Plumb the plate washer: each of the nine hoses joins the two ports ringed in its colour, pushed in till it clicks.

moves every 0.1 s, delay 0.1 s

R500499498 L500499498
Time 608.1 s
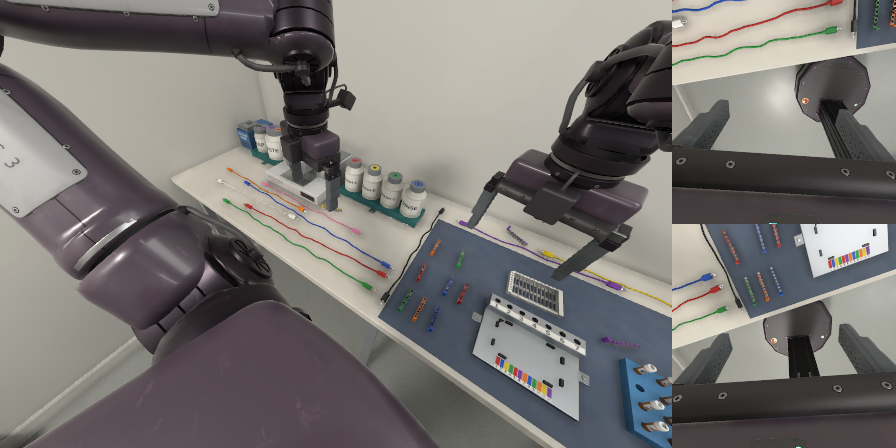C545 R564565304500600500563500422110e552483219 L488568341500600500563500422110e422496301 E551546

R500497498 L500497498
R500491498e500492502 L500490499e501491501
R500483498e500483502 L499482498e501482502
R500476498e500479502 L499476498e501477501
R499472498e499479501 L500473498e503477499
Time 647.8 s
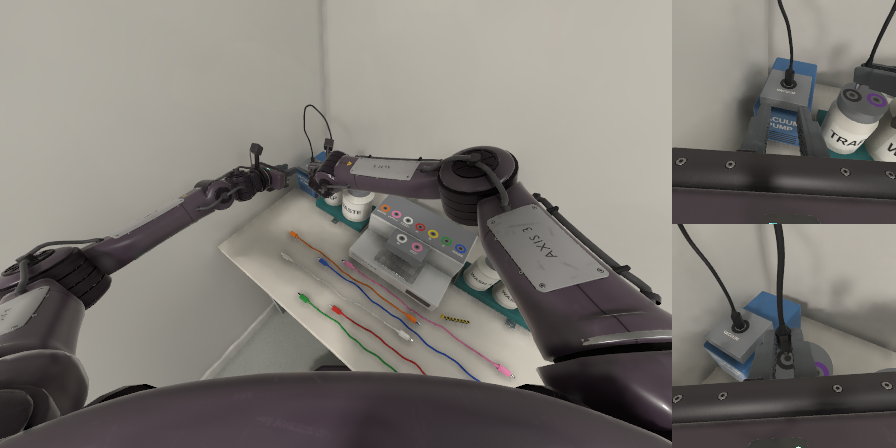C551 R494621412505540591600500494014e550554311 L460620407544538582588500453026e394579284 E500552

R502509498502500500500
R501509498
R501507499499500500500
R501508498
hold
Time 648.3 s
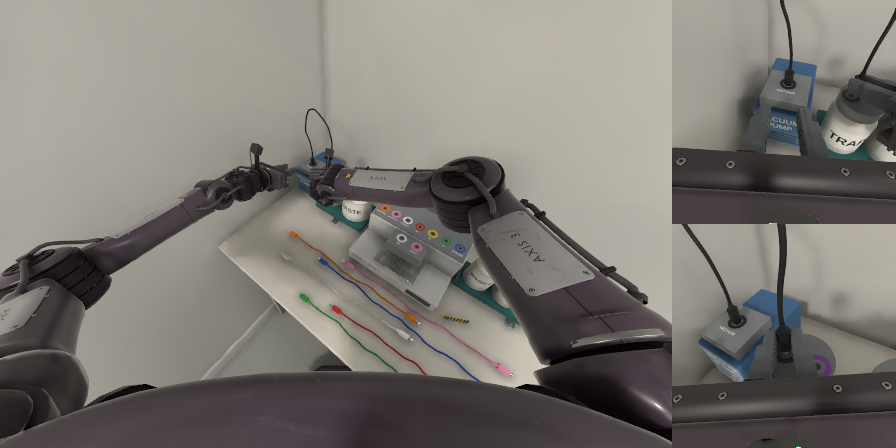C551 R494625413505537593600500494014e549558311 L460620407544538582588500453026e394579284 E500552

hold
hold
hold
R501510498497500500500
R501513498
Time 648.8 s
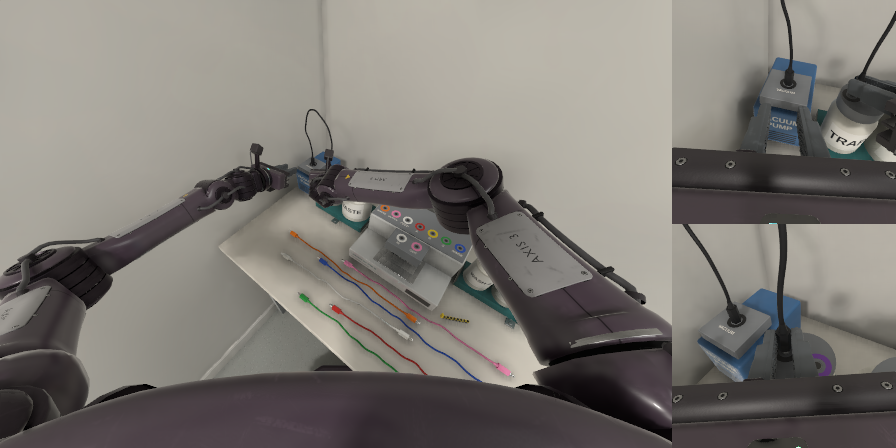C551 R494625413506537593600500494014e548558311 L460620407544538582588500453026e394579285 E500552

R501516498496499500500
R501519498495499500500
R501523498494499500500
R501526497
R501526497
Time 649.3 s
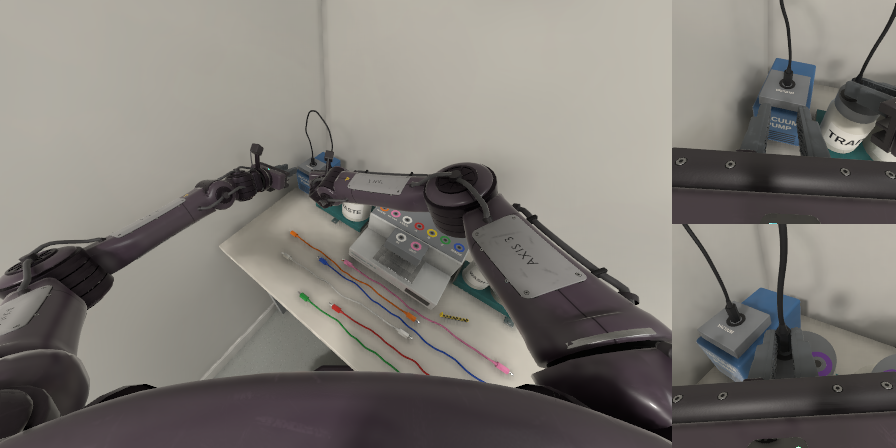C551 R494626414506537593600501494014e547560312 L460620408544537582588500453026e394579287 E500552

hold
hold
hold
R501515498494499500500
R501509498495499500500
R501503498497499499500
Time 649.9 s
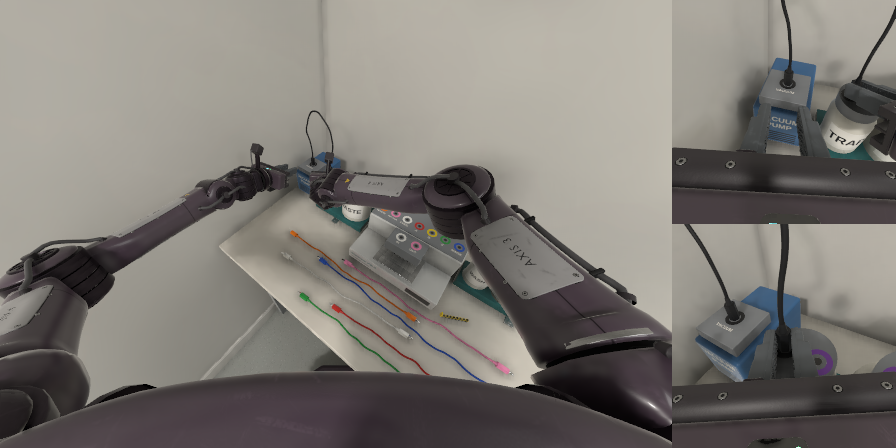C551 R494627414506536593600501494014e547561312 L460620408544538582588500453026e395579287 E500552

R501498498499499500500
R501497497
R501497497
hold
hold
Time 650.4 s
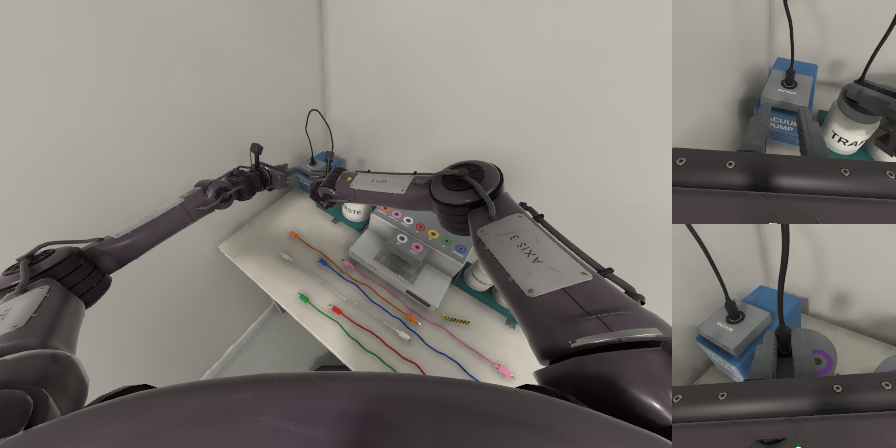C551 R494627412505537593600500495014e549559310 L460620407544538582588500453026e394579283 E500552

R501497498500500500512
hold
hold
hold
R502500497
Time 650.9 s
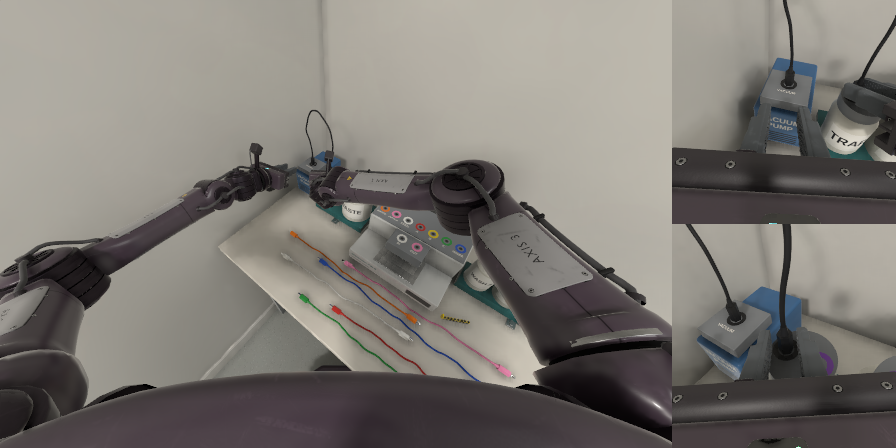C551 R494626412505537593600500495026e549559310 L460620406544538582588500453026e394579284 E500552

R502498493
R501495488500500500496 L501499499500500500504
R501490479 L501499498
R501487471500499499500 L501498496501501501500
R504487469500496496500e517485501 L501497489501503504500
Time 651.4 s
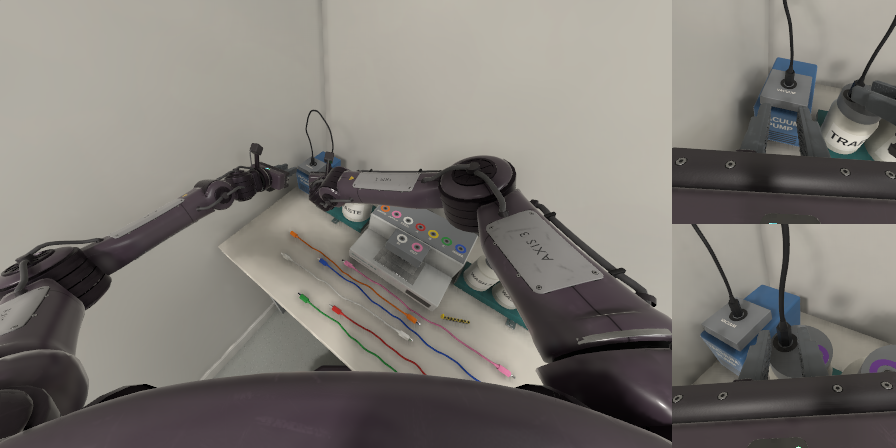C551 R494624407505537593600500495026e553557310 L460620406544538581588500453030e394579283 E500552

R507488470500492494500 L501496483500506506500
R510490472499489492500 L501494477500508508500
R513493474498486490500 L501495472500510510500e486486493
R514494474498485489500 L501495470500511511500e486484492
R515495474498485488500e524475493 L501496470500511511500
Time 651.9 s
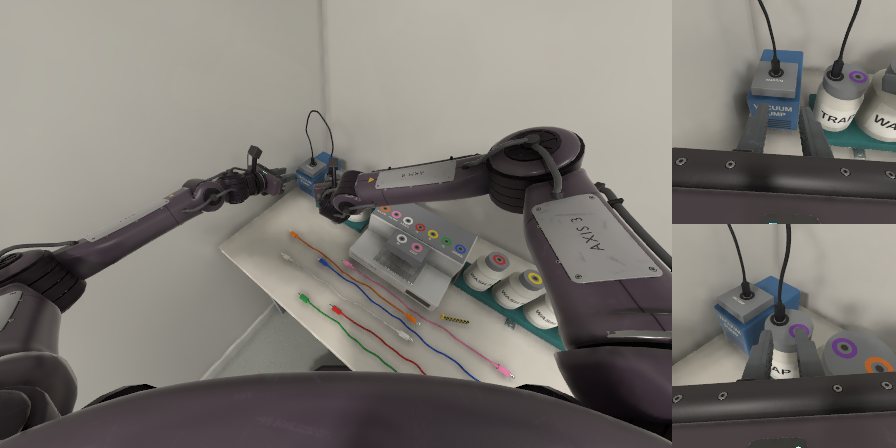C551 R497618392494539592599488512022e566545310 L460619397549543576581511442030e388574280 E500552

R514497473497486488500e529485491 L502497470499511511500
R514498473496486489500e533492489 L501498470499511511500
R514498473496485489500e534493487 L501498470498510512500
R514499473495485489500e534498486 L501499470498510512500
R514500473495486490500e533502485 L501499470497510511500
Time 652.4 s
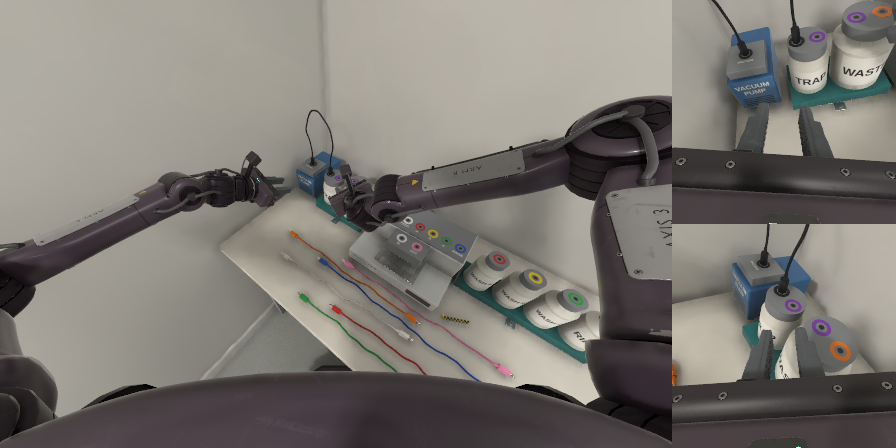C551 R505617377478547585586469539022e583535305 L460617381552555565564525427030e381566274 E500552

R514501473494486490500e533505483 L500501469496510511500
R515501473494486489500e529504483 L500501469496510511500
R515501472493487489500e521497485 L499501470496510512500
R515501472492487489500e519497485 L500501470496510512500
R515502473492488489500e517498486 L499502470495510511500
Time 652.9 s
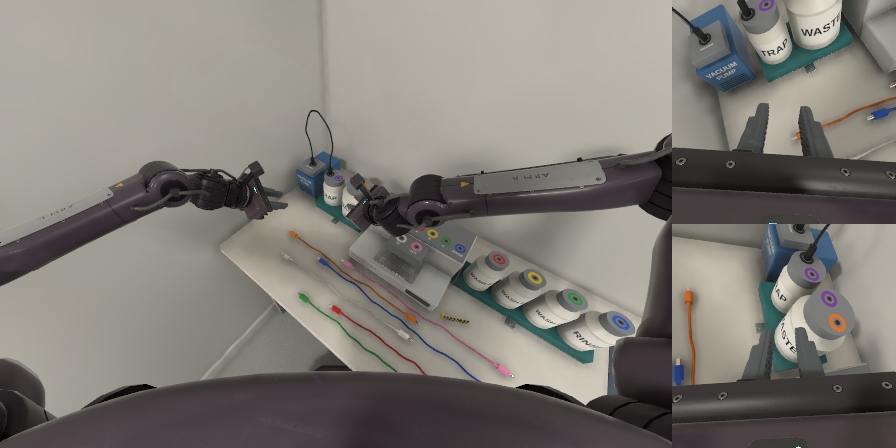C551 R512617363468562572565459564022e600535296 L460618365550570551543532415030e378561271 E500552

R515503472491488489500 L499502469495509511500
R515502472491488489500 L499501470495508512500
R516501472491488489500 L498501469494508512500
R516502471490489489500 L498501469493508512500
R517502471489490488500 L498501469493508512500
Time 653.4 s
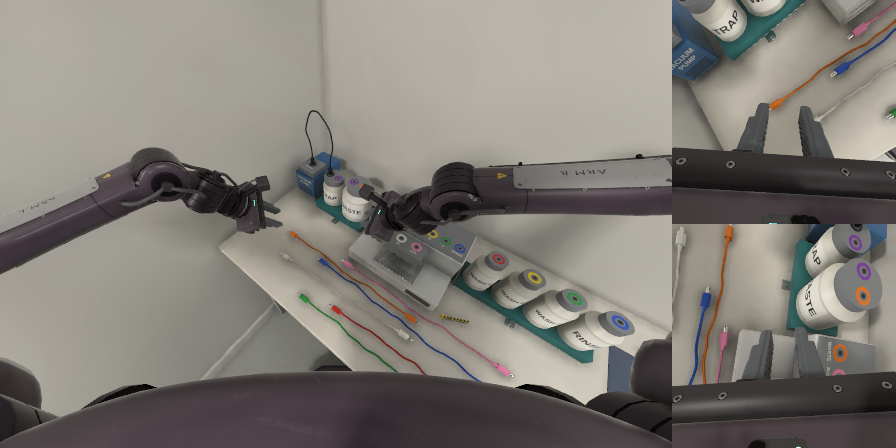C551 R520619348468579553539460583022e607532288 L459619349540584536521530407030e377557272 E500552

R517502472489490488500e498486497 L498501470493508512500
R516501472488490489500e496486498 L498501470493507511500
R516501471488491489500e494487500 L498501469492507511500e509489515
R517501471488491489500 L497501469492507512500e511484518
R517501472487491489500 L497500470492506512500e512484519
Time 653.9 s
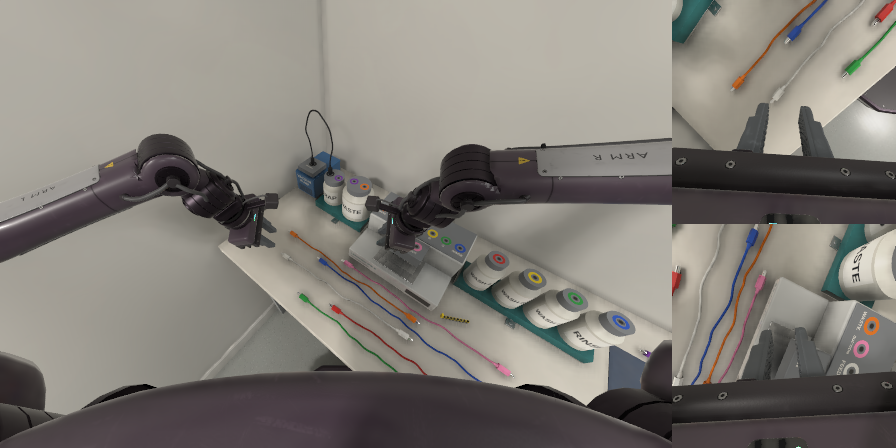C551 R529620333479593529515474595022e607525286 L457620332525595519501519402030e380553277 E500552

R516501475487492489500 L498500473491505512500e514483520
R513500478487493488500 L497500477492505512500e519477521
R511500484489495488500 L497500483493504513500e521471522
R508499489492497488500 L497499489495503513500e525469522
R505500493496498490500 L497499494497501511500e522474517
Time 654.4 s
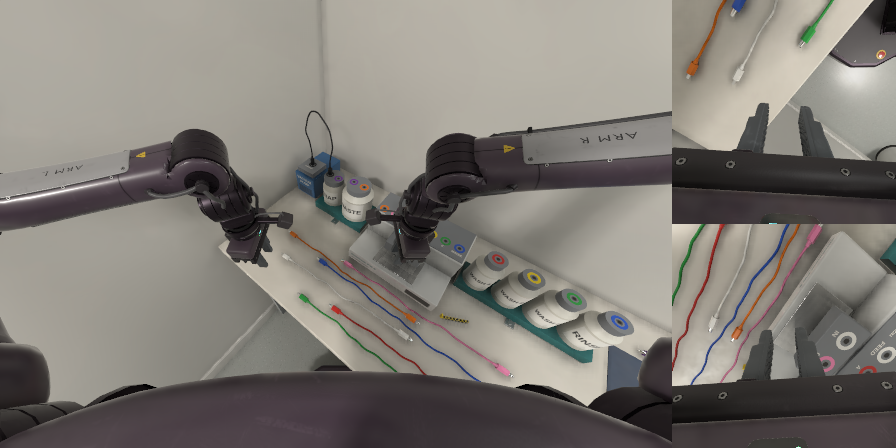C551 R537620321497600505497495600022e600519289 L456621319503600503489504401030e388542287 E500552

R502499496499499493500 L498499497499500507500e514483510
R501499498500500496500
R500499499 L499499498500500501500
hold
hold
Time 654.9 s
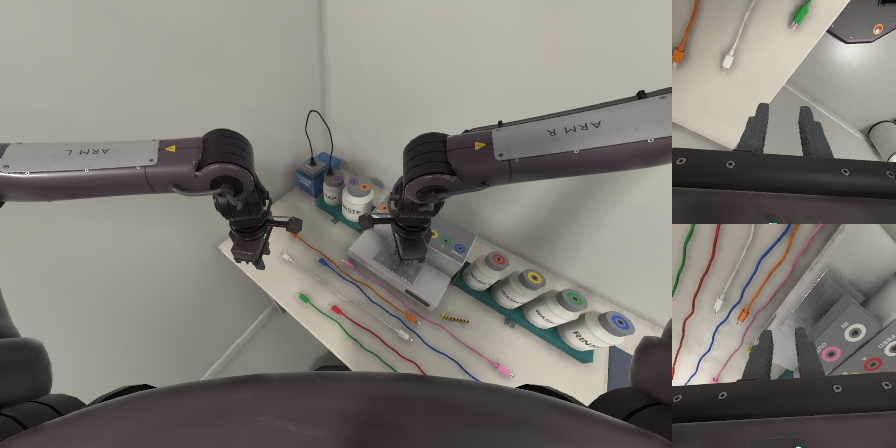C551 R538620319509600501495499600022e593516293 L454620318491600501488500401030e395534292 E500552

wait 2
R501500499
R501500500
hold
R500500499
hold
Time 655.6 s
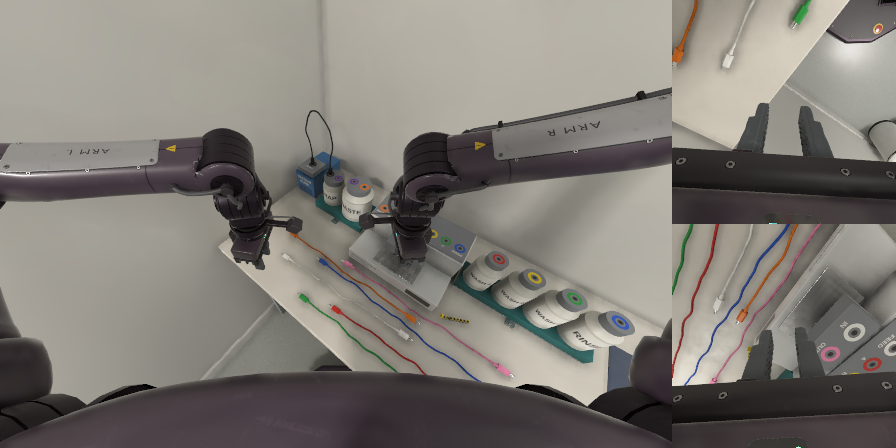C551 R538621319509600501496499600022e593517293 L454620318491600501488500401030e395534292 E500552

hold
B498498498
B490490494
B480480488
B470471482
R507498494500500501500 B462464477
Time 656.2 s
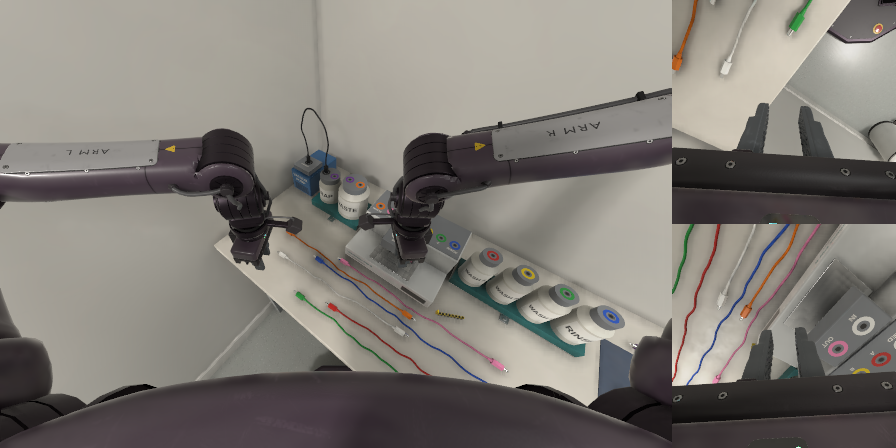C551 R539621318509600500495500600022e596516291 L455621317492600500488499401030e397534289 E500552

B458460474
B458460474
L498501501 B460462475
B465467479
B473475483
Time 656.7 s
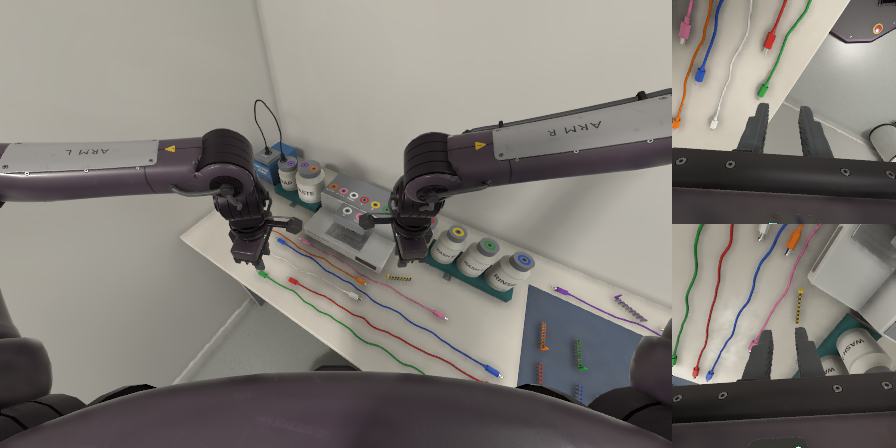C551 R538620319508600501495500600022e594517291 L454620318491600501488500401030e396534291 E500552

B483484489
B493493495
B495494496
B489485491
B478472485
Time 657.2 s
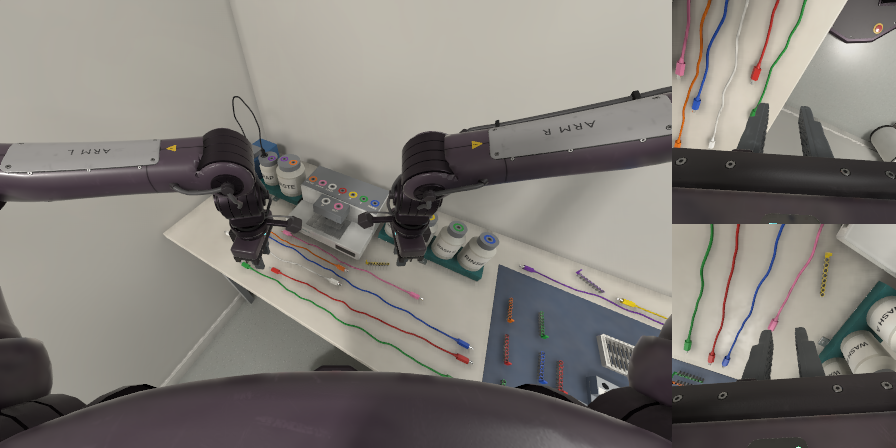C551 R538621320508600500495500600022e592517294 L454621319491600501488500401030e394534292 E500552

B470463480
B464456475
B462453474
B463455475
B467461478
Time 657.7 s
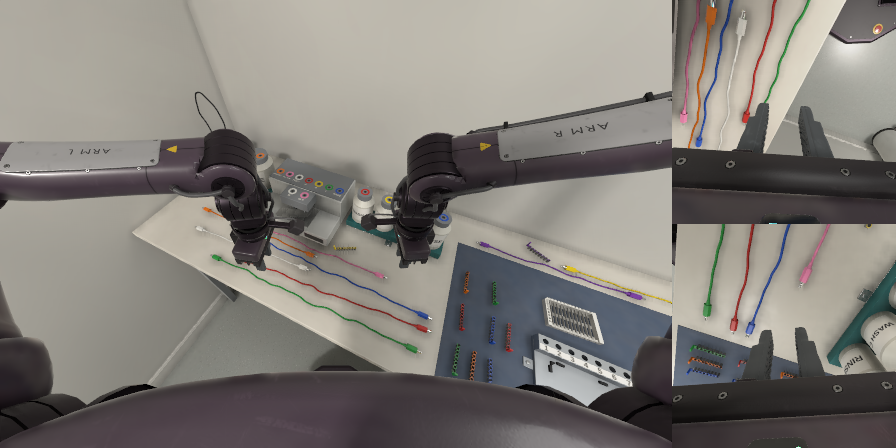C551 R539620319508600501496500600022e593517293 L455620317491600501488500401030e394534293 E500552

B474468482
B482478487
B491489493
B495494496
B493487493
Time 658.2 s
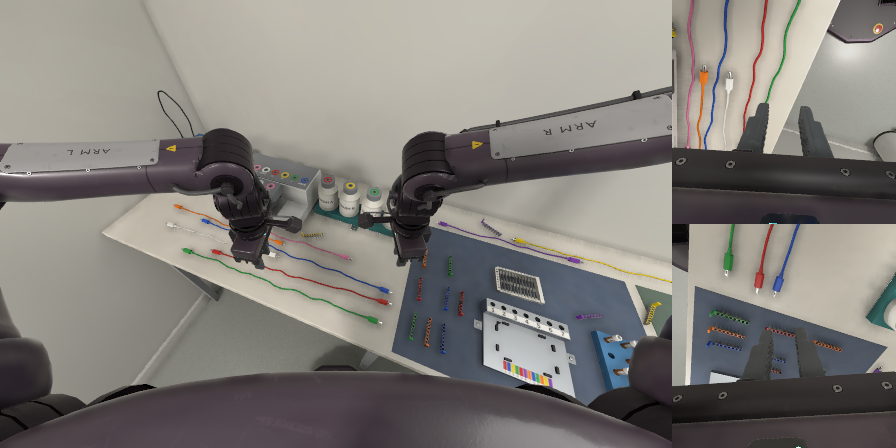C551 R537621320508600501495500600022e591517295 L454620319491600501488500401030e393534293 E500552

B486474487
B479462482
B473454478
B470449474
B470449474
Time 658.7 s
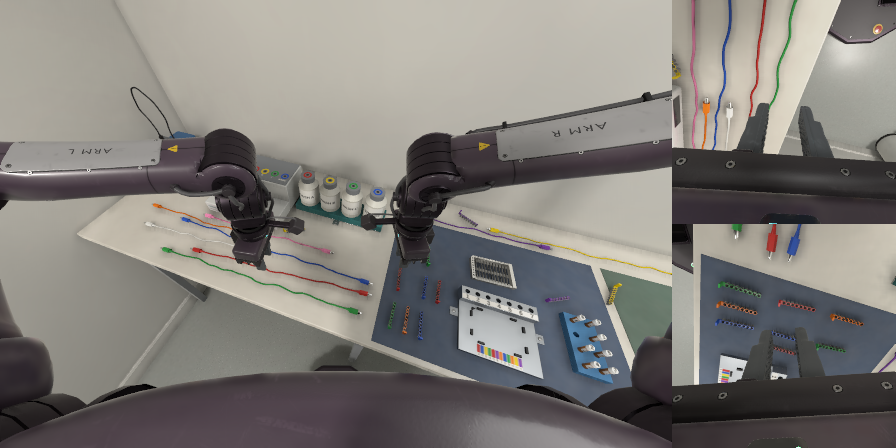C551 R540620318509600500495500600022e596517291 L456620317492600501488500401030e397534291 E500552

B472453477
B477461481
B483472486
B491484491
B499493496
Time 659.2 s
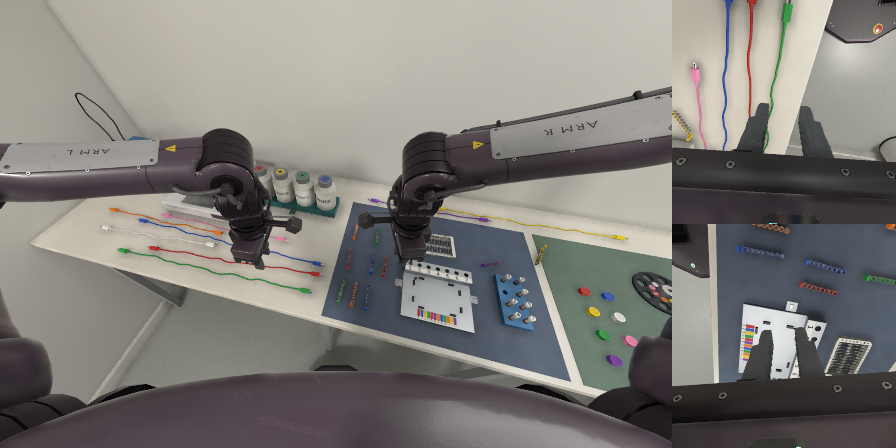C551 R537621320508600501495500600022e591517294 L454620319491600501488500401030e393534292 E500552

B508491494
B518480489
B526468482
B532459478
B534456475
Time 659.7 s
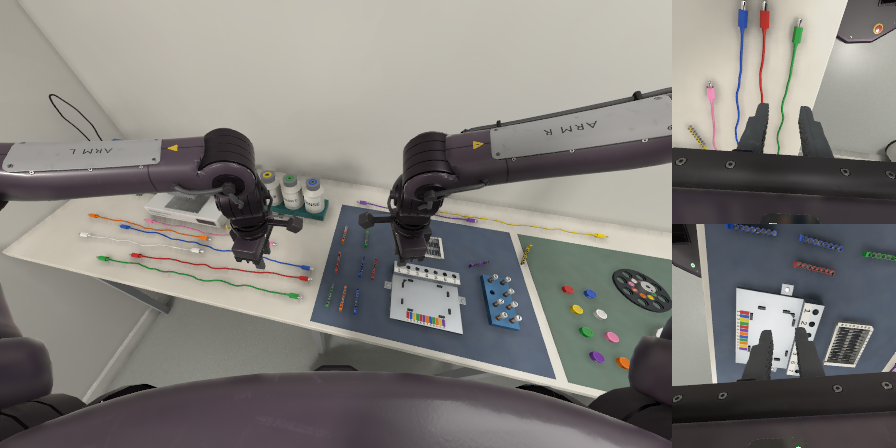C551 R540620320509600501495500600022e597517295 L456621319492600501488500401030e399534294 E500552

B533457476
B528464480
B521474486
B511487492
B505495496
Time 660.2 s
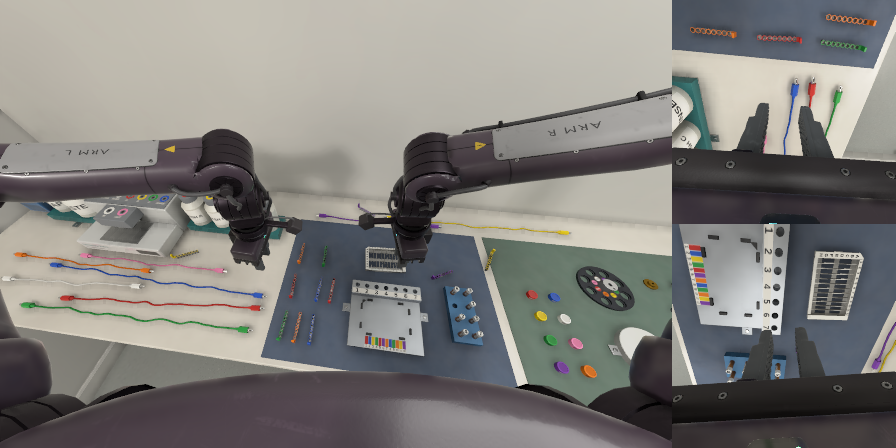C551 R537621318508600500495500600022e591516291 L453620317491600501488499401030e392534290 E500552

B509492494
B521482489
B531471483
B538464479
B540462477
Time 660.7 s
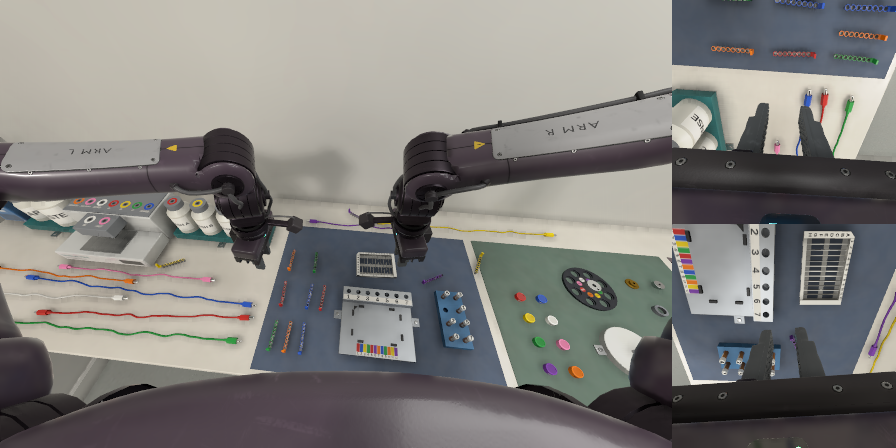C550 R540620321509600501495499600022e599517298 L456620320492600502488501401030e401534298 E500552

B538464478
B532470481
B523479487
B512489493
hold
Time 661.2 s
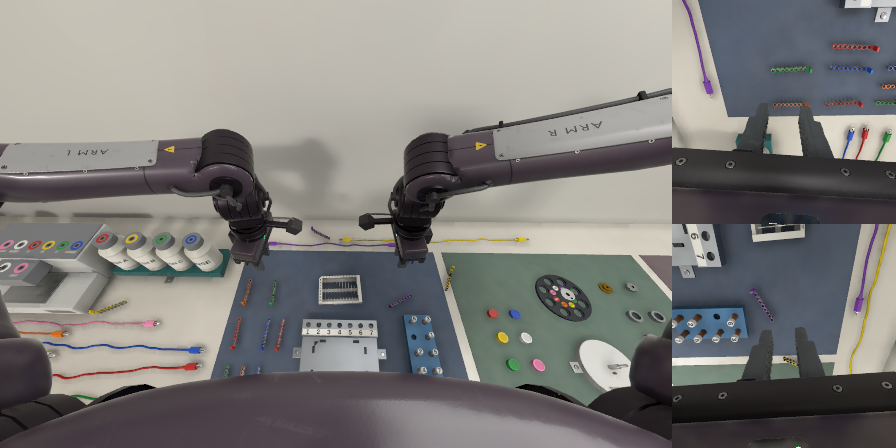C551 R538621318508600500495500600022e591516291 L454620317491600501488499401030e392534290 E500552

hold
hold
hold
hold
hold
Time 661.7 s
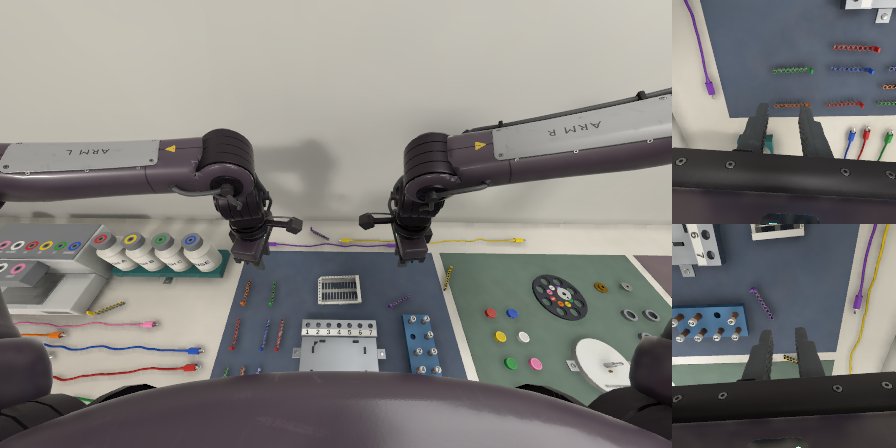C551 R539620319509600501495500600022e594517294 L455620318492600501488500401030e395534293 E500552

hold
hold
hold
hold
R500495506500500499500 L500495506500500501500e504491502
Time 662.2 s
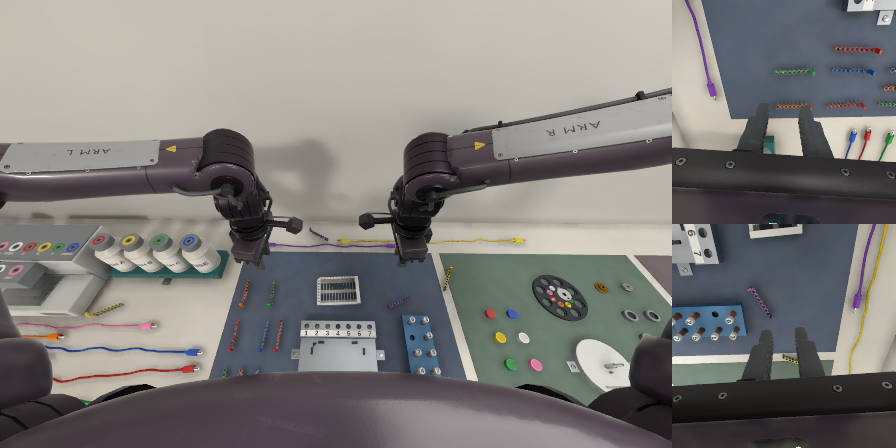C551 R538620319508600500495500600022e593517293 L455620318491600501488500401030e395534292 E500552

R500490515500500498500 L499490515500501502500e511483504
R499485528500500497500 L498485528501501503500e518473505
R498482539500500496500 L498482539501502504500e528465507
R498483546501499495500 L496484547501502505500e537464509
R498489549501499494500 L495489550501502506500e543471511
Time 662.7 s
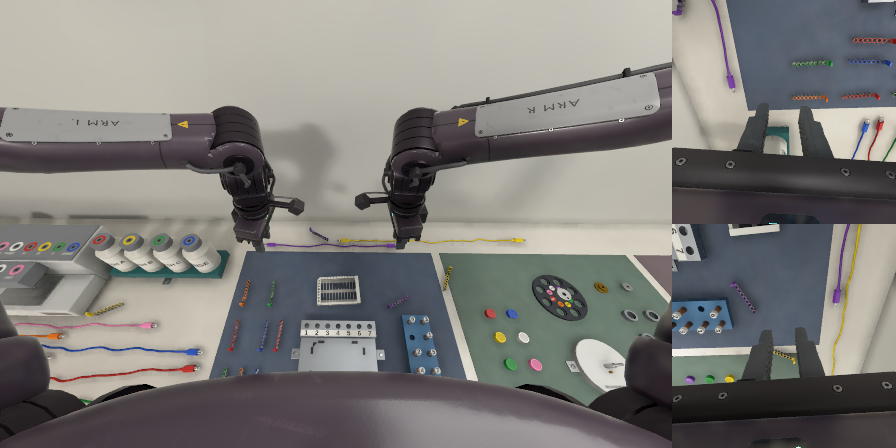C551 R538615331513599500495501600022e586514296 L454615330487599502486500401030e402523294 E500552

R499497548501500493500 L495496549502502506500e542487514
R499505542501500493500 L496504544502503507500e538502517
R500518529501499493500 L497519529502503507500e531513518
R500532515501499494500 L498533515502502506500e522521517
R501544505501499495500 L499544504502502505500e514531517
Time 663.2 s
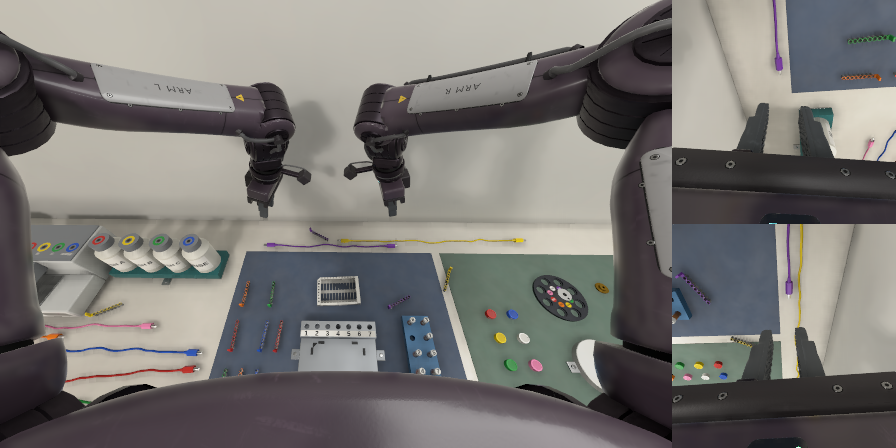C551 R537616354525597501494501600022e566517303 L451616354476597504481500402030e423517300 E500552

R502550500501500496500 L500550499501502504500e513535516
R501551498501500497500 L500552498e512534513
R501548499e491539510 L500548499501501502500
R501536499501500499500e495534507 L500536499e509529508
R502522498501500499500 L500522498501500501500e503524505
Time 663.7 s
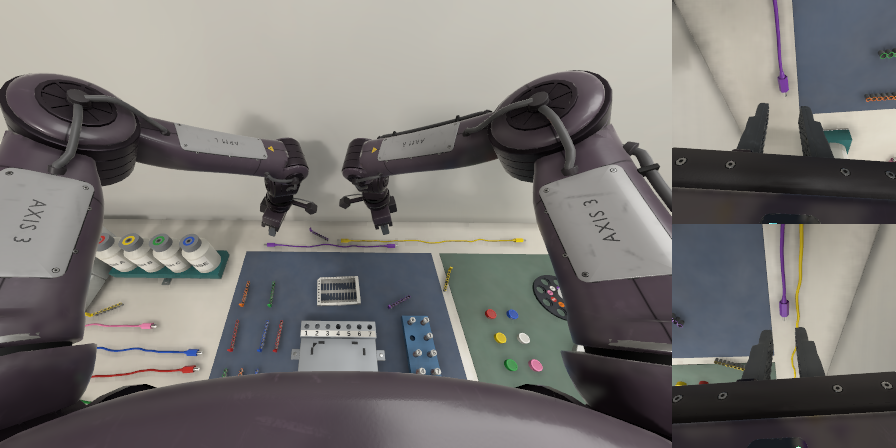C551 R537642356532595502494500600022e558534310 L451642355469595506479500402030e429533308 E500552

R500509498 L500509498e500514502
L500502498
hold
hold
hold
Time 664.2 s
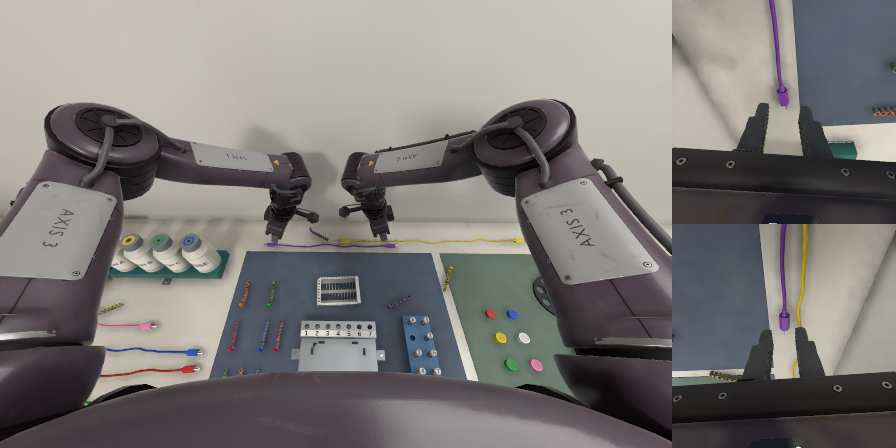C551 R537648356533595502494500600022e557539311 L451648355468595507479500402030e429539309 E500552

hold
R504504499 L497504499
R507509498500502500500e503513501 L494509500
R512516498500503500500e507521502 L489516501
R516522499500503500500 L486521502500501500500e495522501
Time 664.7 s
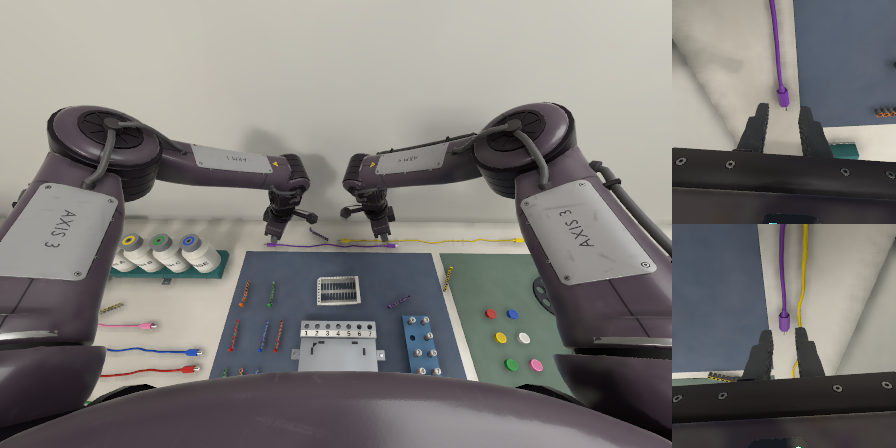C551 R539650356533595502495500600022e558540311 L449650356468595507479500402030e429540309 E500552

R517524499500504500500 L486522503e493525500
R514523499499503500500 L487523501e496525500
R509518499500502500500e501522500 L491518501e498521499
R506516498 L495516499e500522500
R505512498 L498511499e500518499
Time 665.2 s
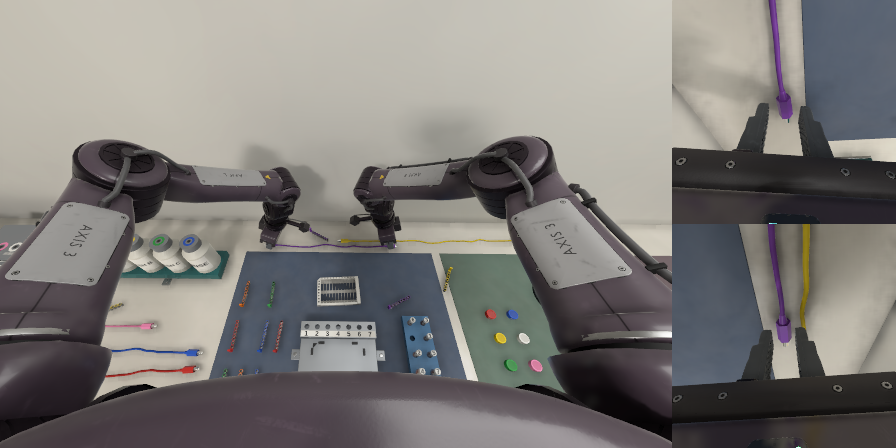C551 R546662356533595499500501600022e562552311 L443662357468595507478500402030e425551308 E500552

R503506499 L498506499e502511500
R502505498 L499503499e504507501
Le504505501
hold
R502504499499500500486 L499502499500500500477
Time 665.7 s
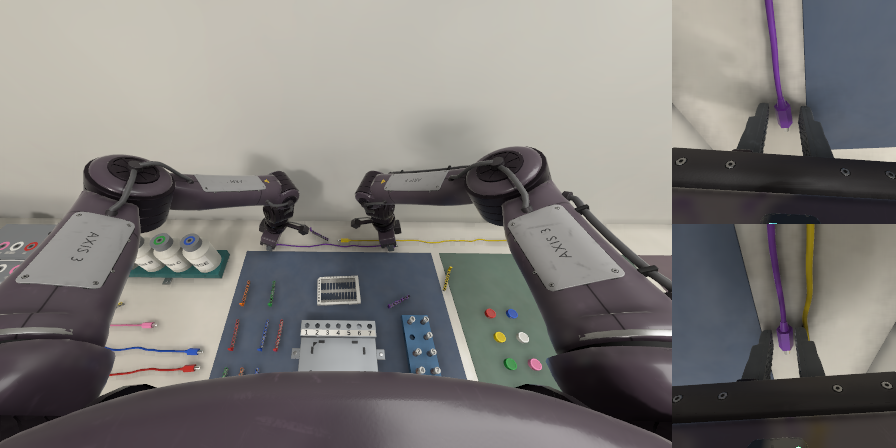C551 R547665357532595501501499600022e562554312 L442666358469595507478500402031e425556309 E500552

hold
hold
hold
L500502502
hold
hold
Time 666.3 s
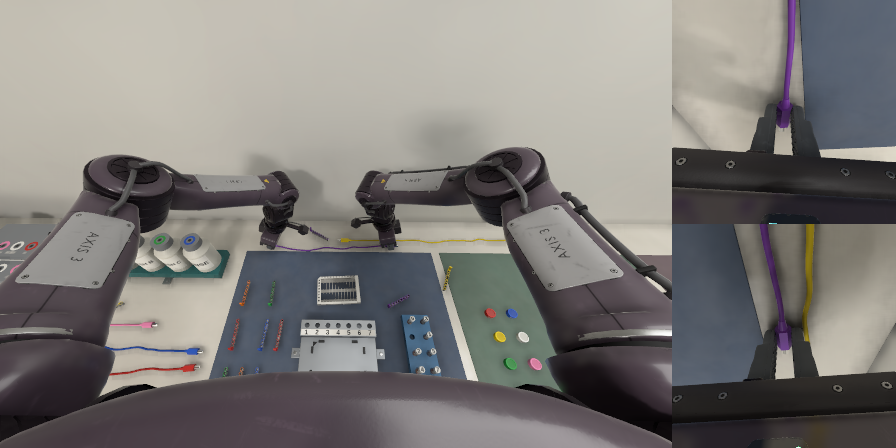C551 R547665358532595500501500600015e561554312 L442665358469595507478500402014e424556309 E500552

hold
R501498498 L500497501
R500490498500500501500 L501489500500500499500
R498476499501501504500 L504475499500499496500
R495463498502502508500 L506463497500498492500
R493457496503503512500 L507458496501497487500
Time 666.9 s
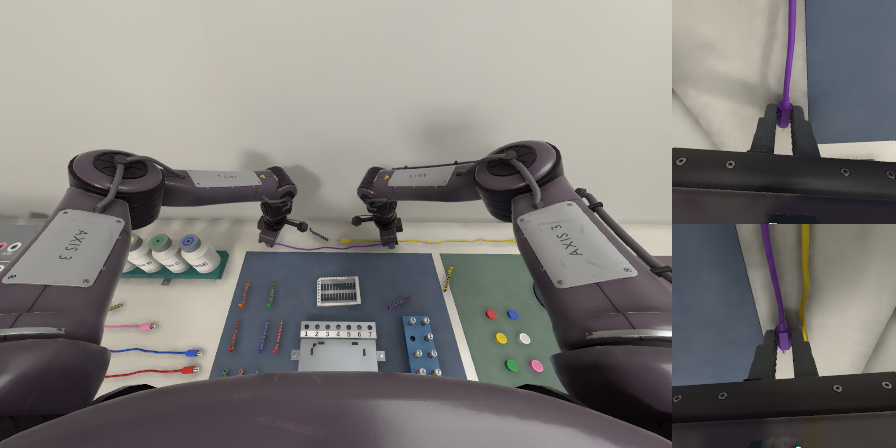C551 R547661356530595500501500600015e565550310 L443661357471595507479500402014e421552307 E500552

R493457497505504515500 L507457497502496485500
R493460499507505515500 L507460498504495484500
R493464499509505514500e538483482 L506465498506494484500
R494467497510506514500e536486480 L504468497507494484500
R495469495510507514500 L502469495507494484500
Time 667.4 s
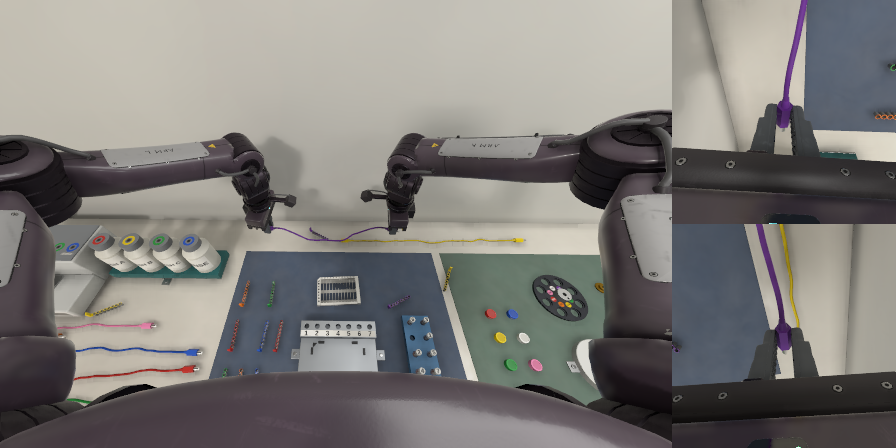C551 R543639356505599510510489599015e588537303 L446639357497599512488512401014e401542298 E500552

R495470494510507513500 L500470494507493484500
R495472493509507513500 L499472493506492485500
R495473493509508513500 L499473492506491485500
R494475492509509513500 L499475491506491485500
R494477491509509513500 L498476491506491486500
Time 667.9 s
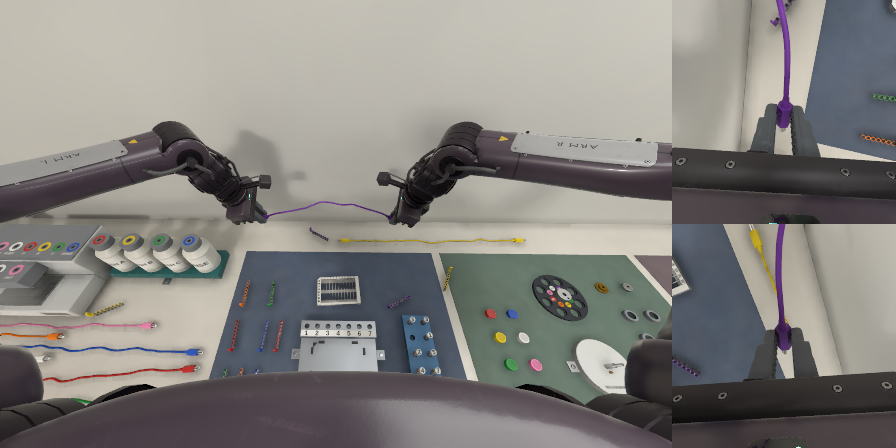C551 R540623354484594529528476593015e607535289 L446623354523594526508525403014e383542281 E500552

R493477490509509513500 L498478490506491486500
R493479490508510513500 L498479489505490486500
R492481490507511512500 L499481489505489486500
R490482490507511512500 L500483489504489486500
R489483490507511513500e509503485 L501483489504489486500
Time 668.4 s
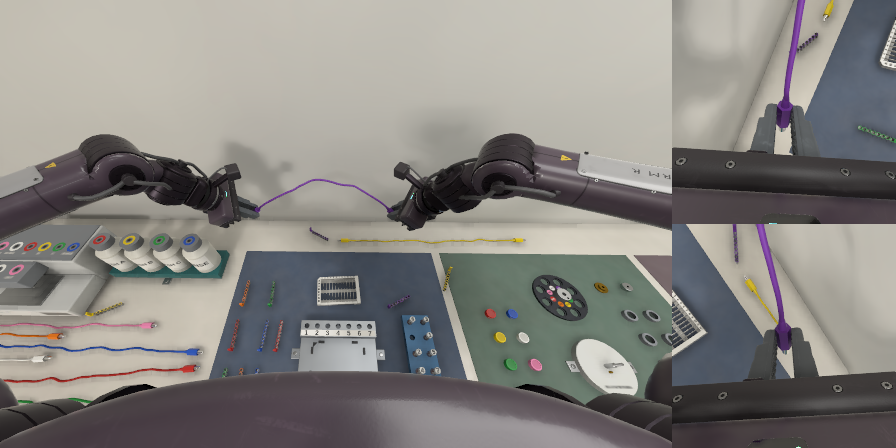C551 R536611349470582548551472581015e619539276 L445611350540582542533530410014e372546261 E500552

R488485489506511512500 L502485489504488486500
R487487489506511512500 L504488489503488487500
R487488490505512512500 L504491489502488487500
R487489490505512512500 L505493490502487487500
R486491490504512512500 L505499490502487487500
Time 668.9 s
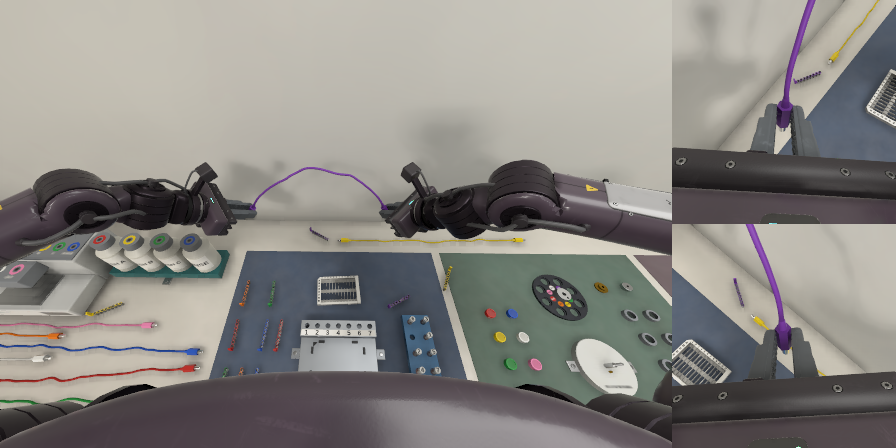C551 R529603344465568564574478564015e622541270 L446604344548567557559523423014e368549245 E500552

R486493491504513512500 L506503490501487488500
R486494492503513512500 L506505490500487488500
R486495492503513512500 L507507491500487488500
R486497493502513510500 L508508492500486490500
R486498493501513507500 L509508492500486492500
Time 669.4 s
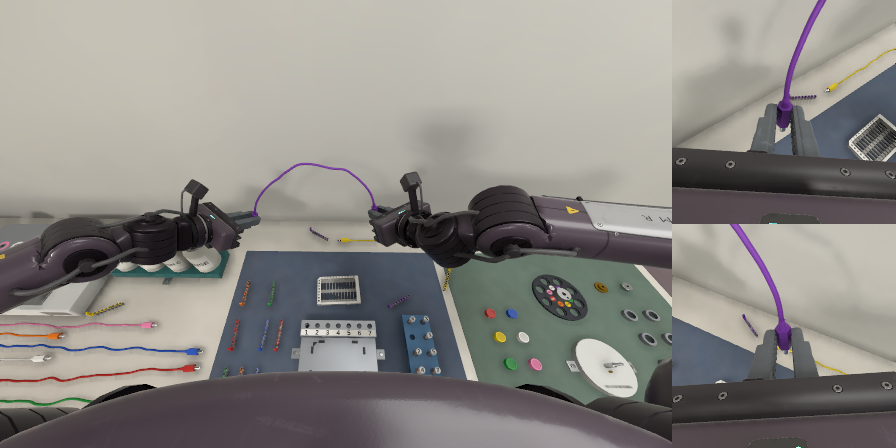C551 R521599340468556577590493543015e619543276 L449606340546555569580507441014e368550236 E500552

R489500495501511504500 L508506494500490495500
R492499498501508502500e469497532 L505504496501493498500
R496498498501504501500e481497517 L503501497501496499500
Re493498506
hold
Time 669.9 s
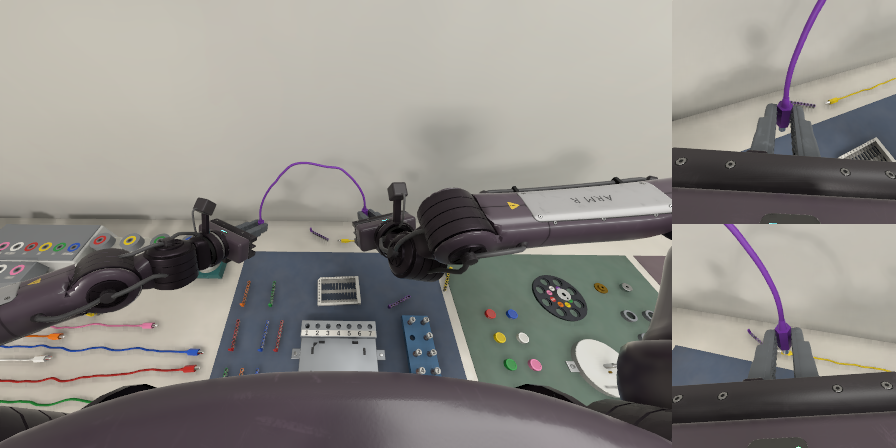C551 R516599338477552582596500527015e606541292 L453609337538551577590500456014e368551238 E500552

hold
hold
hold
L500500500
hold
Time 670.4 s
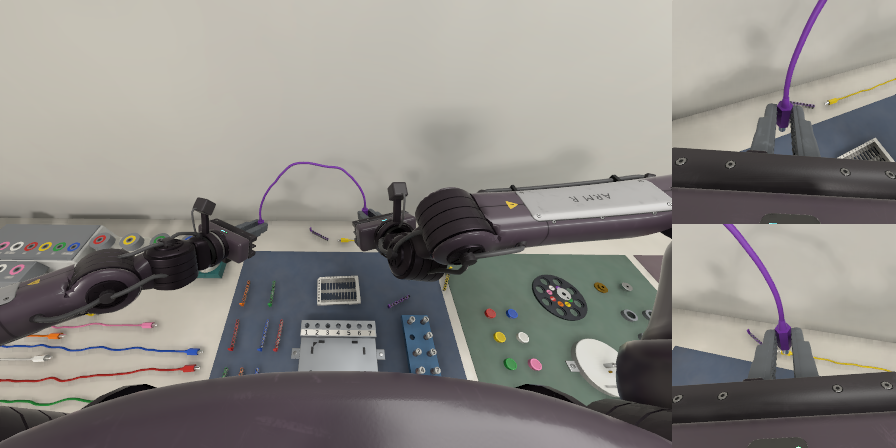C551 R516599338477552582596500527015e605541293 L453609337538551577590500456014e368551238 E500552

L501499499
hold
hold
B498502501
B493508503
R499499498 B485518506
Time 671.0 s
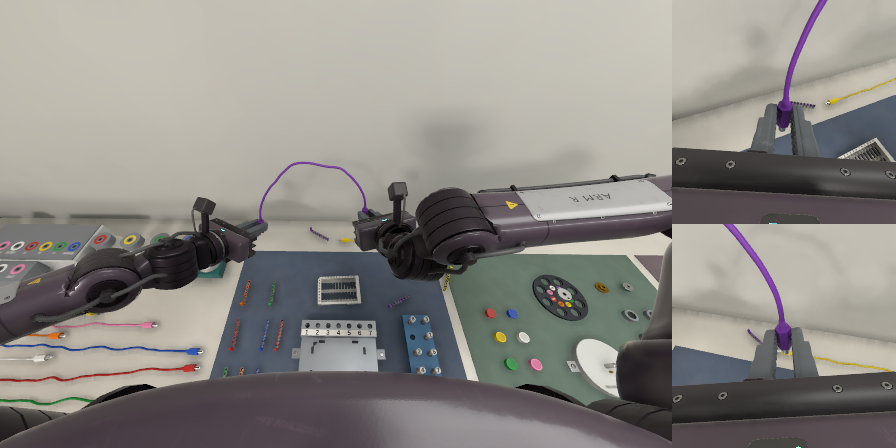C551 R516599338477552582596500527015e605541292 L453609337538551577590500456014e368551238 E500552

L498499496500500500500 B476527510
L495499495 B469534513
B464540515
B460545516
B458547517
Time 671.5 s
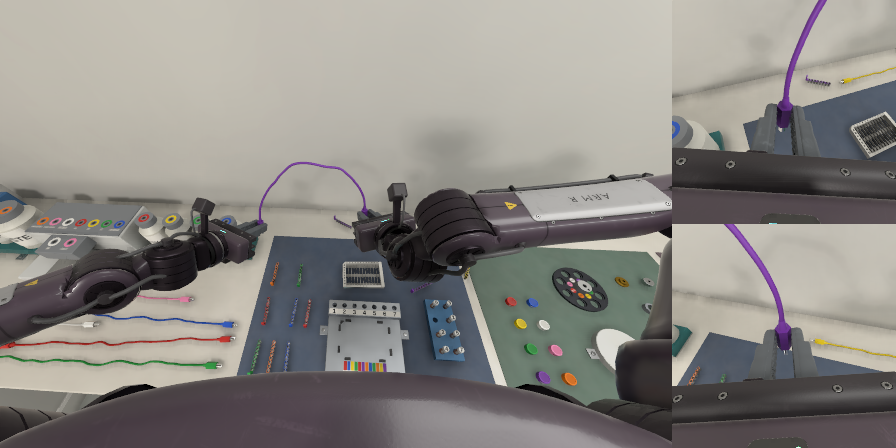C551 R516599337477552582596500527015e608541294 L453609337538552577590500456014e371551240 E500552

B458547518
B459546518
B461543516
B465538514
B471532512
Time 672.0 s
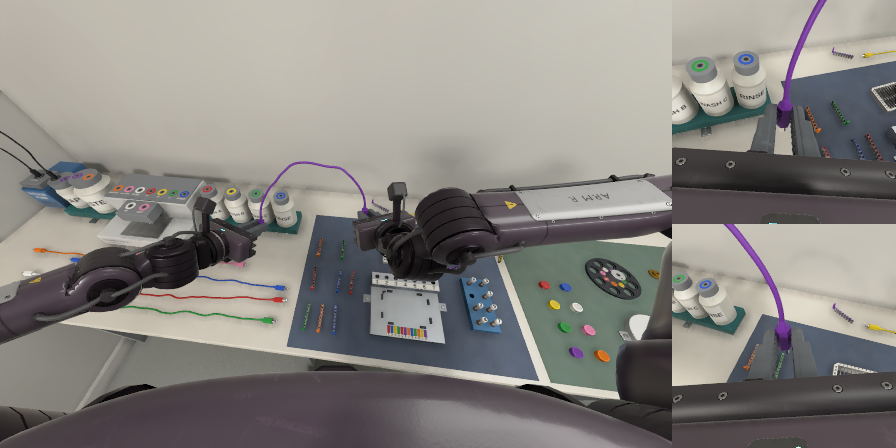C551 R516599338477552582596499527015e609541295 L453609338538551577590500456014e371551242 E500552

B479524509
B487515506
B494507503
B500505502
B504512503
